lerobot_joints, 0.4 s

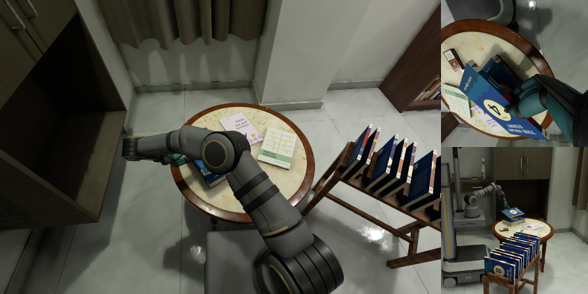R joints -26 68 42 67 -76 93 -41, 461 241 601, 49 -86 -17, -8 15 -99, 6, tips 12 29 104, 19 47 105, 4 47 105. Torso joints 271. Base. Camera 14 156 1235, 60 -3 -80, -5 -100 0
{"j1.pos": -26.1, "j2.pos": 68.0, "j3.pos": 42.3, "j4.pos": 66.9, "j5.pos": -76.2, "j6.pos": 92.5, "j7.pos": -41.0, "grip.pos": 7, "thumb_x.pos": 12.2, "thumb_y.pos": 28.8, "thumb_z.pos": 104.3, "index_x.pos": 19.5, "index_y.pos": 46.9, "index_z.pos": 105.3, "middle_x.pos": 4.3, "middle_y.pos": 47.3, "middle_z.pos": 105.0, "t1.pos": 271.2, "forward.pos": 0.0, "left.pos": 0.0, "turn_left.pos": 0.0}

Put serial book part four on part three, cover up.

{"j1.pos": -27.1, "j2.pos": 76.4, "j3.pos": 41.5, "j4.pos": 62.8, "j5.pos": -79.0, "j6.pos": 88.0, "j7.pos": -38.4, "grip.pos": 0, "thumb_x.pos": 15.1, "thumb_y.pos": 51.0, "thumb_z.pos": 95.3, "index_x.pos": 17.3, "index_y.pos": 35.4, "index_z.pos": 100.7, "middle_x.pos": 4.2, "middle_y.pos": 40.2, "middle_z.pos": 102.0, "t1.pos": 272.1, "forward.pos": -0.1, "left.pos": 0.0, "turn_left.pos": 0.0}
